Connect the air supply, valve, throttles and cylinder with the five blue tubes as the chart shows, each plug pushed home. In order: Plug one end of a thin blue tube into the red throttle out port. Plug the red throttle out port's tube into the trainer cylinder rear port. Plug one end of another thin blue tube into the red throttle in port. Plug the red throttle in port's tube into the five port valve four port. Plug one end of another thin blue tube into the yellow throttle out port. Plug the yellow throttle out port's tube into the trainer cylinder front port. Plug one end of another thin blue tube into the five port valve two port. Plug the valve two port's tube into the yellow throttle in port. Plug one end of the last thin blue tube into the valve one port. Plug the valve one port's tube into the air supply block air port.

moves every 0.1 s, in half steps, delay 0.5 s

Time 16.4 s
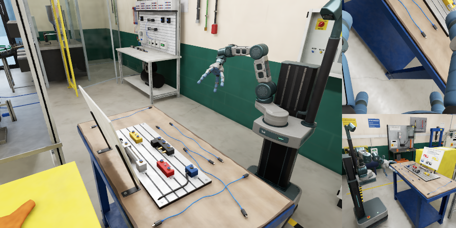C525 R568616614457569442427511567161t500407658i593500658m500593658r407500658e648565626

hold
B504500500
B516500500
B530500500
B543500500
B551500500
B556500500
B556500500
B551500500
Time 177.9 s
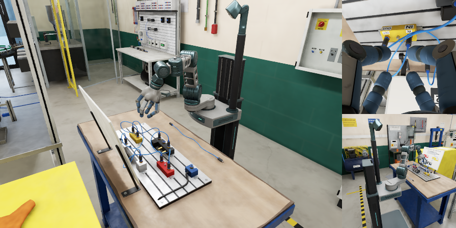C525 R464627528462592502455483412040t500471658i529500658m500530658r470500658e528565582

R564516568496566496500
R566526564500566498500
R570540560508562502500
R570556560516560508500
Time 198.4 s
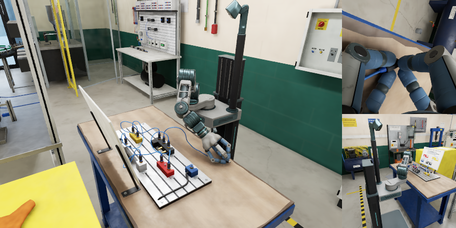C525 R568670475566564460502445416011t500481655i511500652m500511652r481500655e523588555

R486444494494500498500t500501500i504500502m500504502r503500499e489486524
R478424489492502500500t500500501i506500502m500506502r501500499
R464406483490506502500t500501499r502500499
R453400477488512502500t500503499i502500501m500502501r504500499
R435408466488520504500r504500499
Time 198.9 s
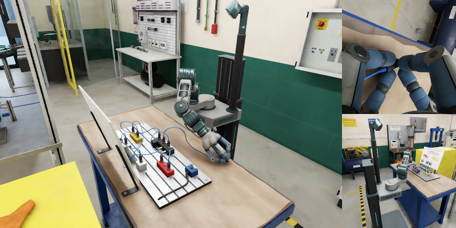C525 R567665474566563459501445417013t500480656i512500652m500512652r480500655e522586556

R417426456492526504500
R405454445498534504500
R398482441502540502500
R401510443506542500500i499500500m500499500r505500498
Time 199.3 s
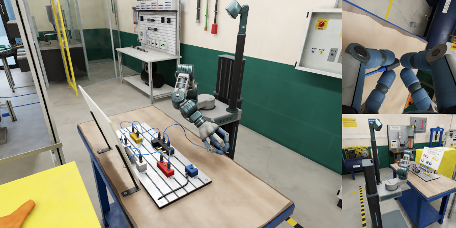C525 R558645470562561450497438421018t500479656i517500654m500516654r479500656e520581563

R407536446512544500500t500504498i497500499m500497499r507500497
R431556456516540498500t500505498i496500499m500496499r508500497
R453562471516532496500t500506498i495500498m500495498r509500496
R472558483514524496500t500507497i495500497m500495497r511500495
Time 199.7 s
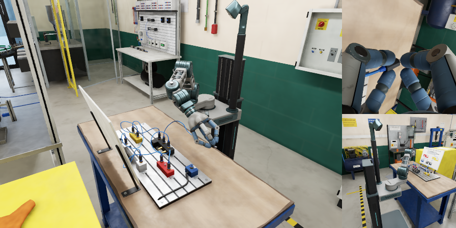C525 R540637459548561437481437424018t500479656i516500654m500516654r479500656e518579565

R484546490512516498500t500505498i497500499m500498499r509500496
R496526494t500506497i497500499m500497499r510500495
R498510500502504500500t500503498i502500501m500502501r505500497
Rt500501499i504500502m500504502r503500499
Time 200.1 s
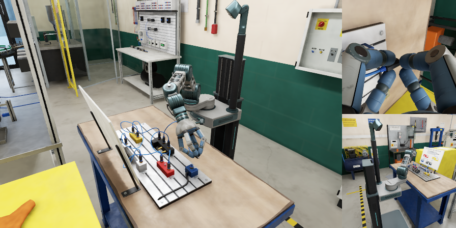C525 R525647450531568433460446426014t500480656i513500653m500513653r480500656e517583559

hold
hold
Rt500503499
Rt500502500i502500501m500502501r503499499
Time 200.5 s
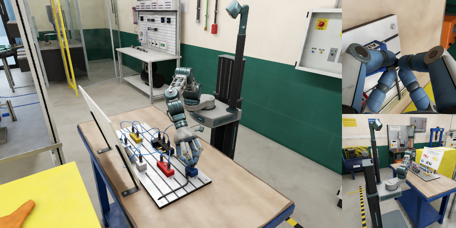C525 R522653449527571435453450427013t500480656i512500653m500512653r480500656e518585556

R500502504498498500500t500501500i503500501m500503501r502499499
R498506506
R498508506494500498500r502499499
R500510504492500496500r502499499
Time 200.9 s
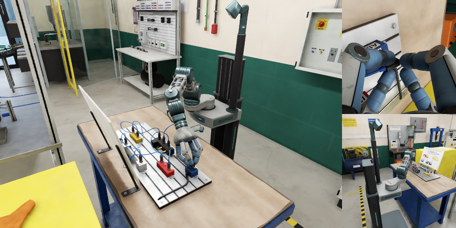C525 R522653449527571435453450427017t500479656i515500654m500515654r479500656e518585557

R500512502490500496500
R498514502490500496500
R498516504490500496500r501499500
R498512504492500496500i501500501m500501501r500499500
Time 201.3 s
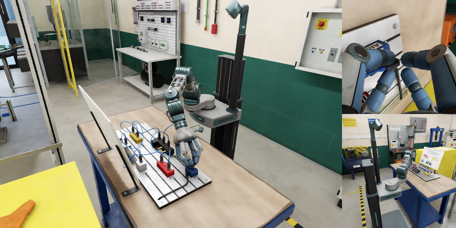C525 R522654449527569433453449428020t500479657i518500655m500518655r479500656e518585557

R500508502r500499500
Rt500500501r500499500
Rr500499500
hold
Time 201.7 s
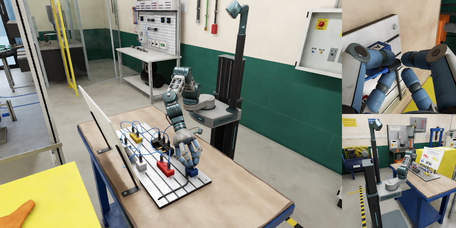C525 R522656450529563428452445432020t500479656i518500655m500518655r480500656e516586559

Rt500501499
hold
Rt500502499m500499500r503500500
R500500500t500503499i497500499m500497499r505500499
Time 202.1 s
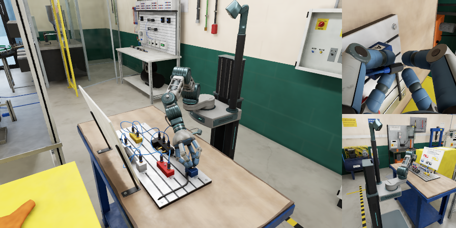C525 R522657450530561427451444433022t500479657i519500656m500519656r478500656e515586559

R500492500500494508500t500514494i481500490m500481490r521500490
R500480500497488520500t500526485i465500475m500464475r538500474
R500464500495482532500t500533478i460500466m500459465r546500462
R496456502493478540500m500465468
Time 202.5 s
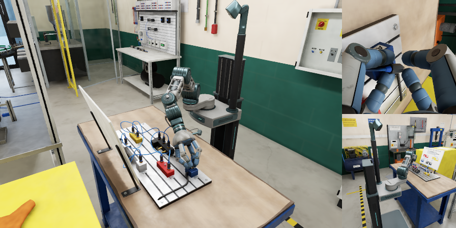C525 R522657450530562427451444433022t500478657i519500656m500519656r478500657e515586559

R498456500495474546500i468500471m500466469r541500465
R498454500495472550500t500532477i465500467m500463465r544500460
R500454500497470554500
R500458502499468554500i464500466
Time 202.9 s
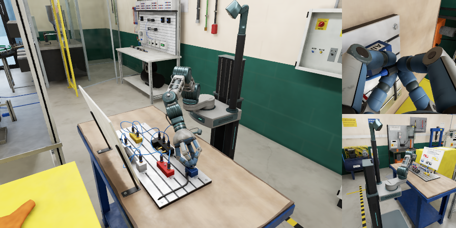C525 R522653450527564428465437430008t500482655i509500651m500510652r484500655e517584560

R502464502501468554500
R502468502501470552500
R504474502505468552500
R502480502507468552500
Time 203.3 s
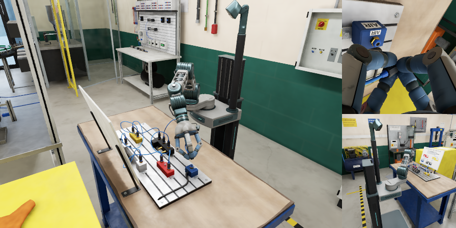C525 R521644450518570430504429430008t500483655i508500651m500509652r484500655e521579563

R504486500509466552500
R506492502511466550500
R506498502513466550500
R506504500515466550500
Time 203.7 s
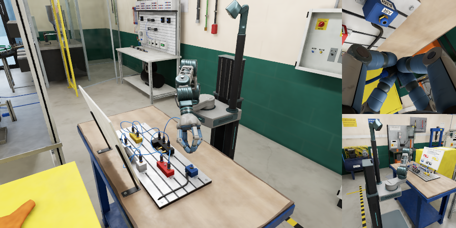C525 R521637451506575434547440436008t500483655i508500651m500509652r484500655e527576564

R506510500519466549500
R508518498521464547500
R506524496521464547500
R506528496521464545500
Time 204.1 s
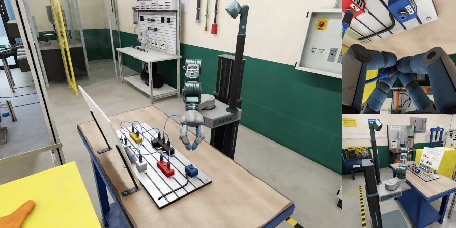C525 R521635451493579439580468449008t500483655i508500651m500509652r484500655e534575562

R506530496521466543500
R504534496521470539500
R504532496519474533500
R504526496515480524500
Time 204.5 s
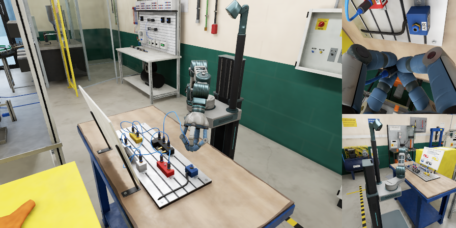C525 R522639451480582447596505471008t500483655i508500651m500509652r484500655e541577557

R502514498510488514500
Rt500529480i468500472m500466470r541500465
R500500500500500502500t500524484i473500479m500471477r535500473
R498500500t500523486i475500481m500473480r533500476
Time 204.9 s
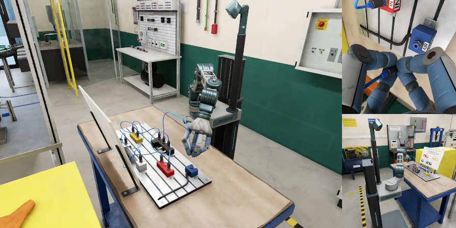C525 R523646450468583454593536499008t500483655i508500651m500509652r484500655e548581550

hold
hold
hold
hold
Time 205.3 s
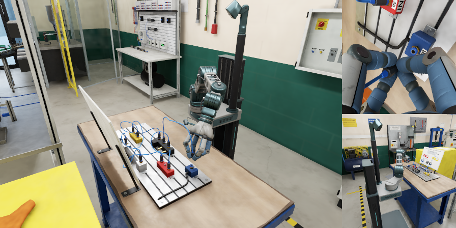C525 R523647450465582455591540503008t500483655i508500651m500510652r484500655e550582549

R500508502508500504500
R498518504516500508500
R500524504518500510500t500524485i473500479m500471477r536500473
R498524504518500510500t500523486i475500481m500473479r534500475
R500522504
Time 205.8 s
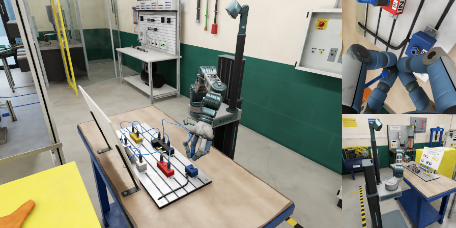C525 R523647450465582455591540503008t500483655i509500651m500510652r483500655e550582548

R502522502504500504500
R498518502
R500514500
R502512500
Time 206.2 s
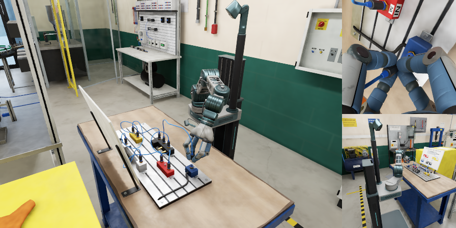C525 R523651451460584464589545508008t500483655i508500651m500510652r484500655e555588542

R500510502
R498512500
R500518500t500524485i473500479m500471477r536500473
Rt500528482i469500474m500467473r540500468
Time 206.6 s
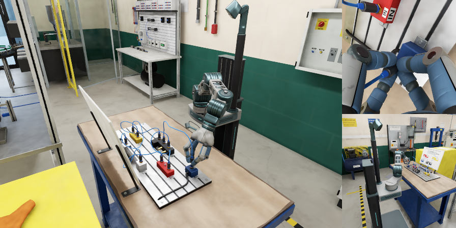C525 R523656451458585467588547509008t500483655i509500651m500510652r483500655e556590541

Rt500531478i466500468m500464467r543500462
Rt500532477i464500466m500463465r544500459
hold
hold
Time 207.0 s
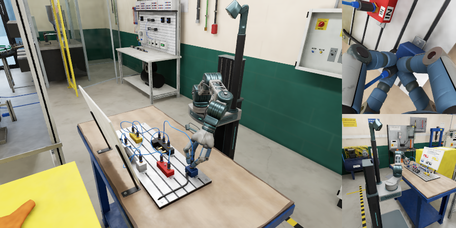C525 R523657452458584466588547509008t500483655i509500651m500509652r484500655e556590541

R498522500
R498526498
R498528498
hold
